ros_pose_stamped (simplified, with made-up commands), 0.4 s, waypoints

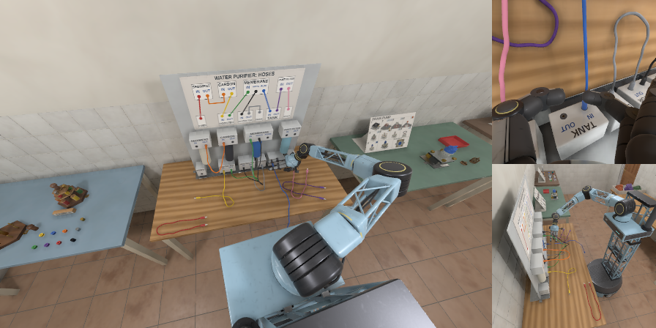R 687 -300 893, 22 39 -89, 16 89 43, 26, tips 0 -26 158, 30 124 158, 0 23 160, -30 124 157. Base. Head -16 50. Camera 13 182 1888, 62 -18 -77, -28 -96 0
pose: {position: {x: 0.6871, y: -0.3003, z: 0.8931}, orientation: {x: 0.101, y: 0.968, z: 0.212, w: 0.092}}
gripper: {position: 0.0257}
thumb: {thumb_x: 0.0000, thumb_y: -0.0257, thumb_z: 0.1581}
index: {index_x: 0.0303, index_y: 0.1237, index_z: 0.1580}
middle: {middle_x: 0.0000, middle_y: 0.0232, middle_z: 0.1603}
ring: {ring_x: -0.0303, ring_y: 0.1243, ring_z: 0.1568}
base: {forward: 0.0000, left: 0.0000, turn_left: 0.000}
head: {pan: -0.279, tilt: 0.872}

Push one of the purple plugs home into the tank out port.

pose: {position: {x: 0.6112, y: -0.3859, z: 0.8904}, orientation: {x: 0.281, y: 0.939, z: 0.093, w: 0.175}}
gripper: {position: 0.0245}
thumb: {thumb_x: 0.0000, thumb_y: -0.0244, thumb_z: 0.1581}
index: {index_x: 0.0303, index_y: 0.1246, index_z: 0.1571}
middle: {middle_x: 0.0000, middle_y: 0.0229, middle_z: 0.1603}
ring: {ring_x: -0.0303, ring_y: 0.1247, ring_z: 0.1564}
base: {forward: -0.0001, left: 0.0000, turn_left: -0.001}
